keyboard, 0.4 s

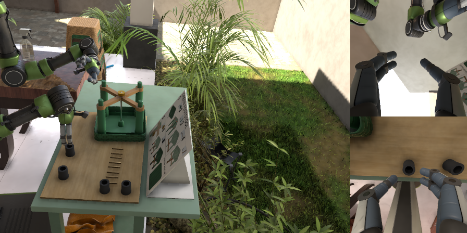R -346 850 1050, 0 100 0, 15 0 -99, 47, tips 0 -33 146, 12 31 146, -12 31 147. L -299 632 1204, 1 -25 -97, 51 84 -21, 50, tips 0 34 146, 12 -33 147, -12 -33 147. Base. Camera 950, 6 56 83, 99 -10 0

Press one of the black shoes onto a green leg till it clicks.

R> a1 f3 x1 L> f3 s1
